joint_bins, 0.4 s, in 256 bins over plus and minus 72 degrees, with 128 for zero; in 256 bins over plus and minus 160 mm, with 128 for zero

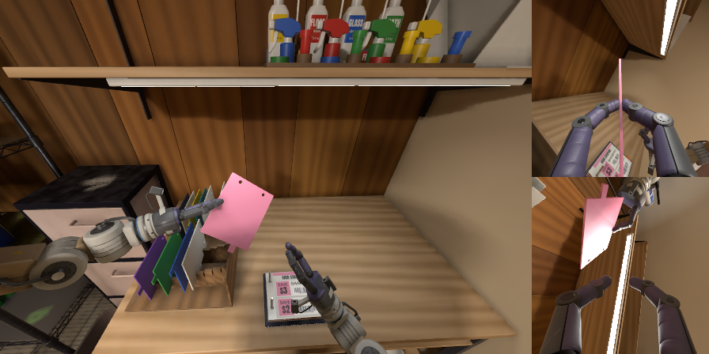R joints 6 20 -49 85 20 58 -19, 373 -70 1116, 45 57 69, -87 13 47, 24, tips 0 -21 146, 0 20 147. L joints 83 56 -116 109 29 12 -162, 473 116 1194, 46 -88 4, -76 -38 53, 0, tips 0 7 145, 0 -6 146. Torso joints 612. Base. Head -2 32. Camera 105 -1 1503, 85 -3 -53, -3 -100 0

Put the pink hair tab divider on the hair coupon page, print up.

128 128 128 129 128 128 128 49 128 128 128 128 128 128 98 102 147 84 159 182 152 0 128 128 128 128 128 128 128 128 128 128 128 128
